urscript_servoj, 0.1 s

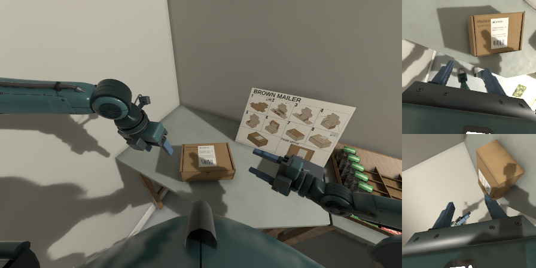R joints 36 85 -80 129 -110 -20 -93, 384 -186 177, 65 74 -16, -23 -1 -97, 70. L joints 113 49 -110 127 91 -66 61, 395 136 230, 21 -17 -96, -29 -95 11, 70. Torso joints 428. Base. Head 0 43. Camera 112 0 561, 73 0 -68, 0 -100 0
servoj([0.6298, 1.4795, -1.3919, 2.2595, -1.9248, -0.3522, -1.6186]) # right
rq_move(93) # right
servoj([1.9797, 0.8555, -1.9261, 2.2183, 1.5893, -1.1591, 1.0631]) # left
rq_move(94) # left
set_torso([0.428])
set_base([0.000, 0.000, 0.0000])
set_head([-0.0013, 0.7497])

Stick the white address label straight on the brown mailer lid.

halt
